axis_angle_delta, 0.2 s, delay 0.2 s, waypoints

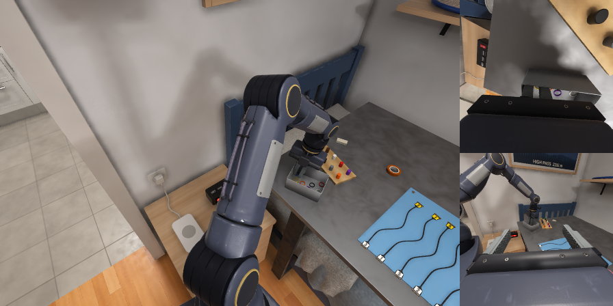R 418 -92 260, 24 97 -7, 96 -23 14, 110. L 500 431 19, -14 4 -99, 49 -87 -10, 10. Camera 41 72 698, 31 61 -73, 88 -47 -2

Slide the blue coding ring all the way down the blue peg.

right position: -0.1 0.0 0.0; rotation: 0.17 -0.99 0.01 0.1
left position: 0.6 -1.0 -0.2
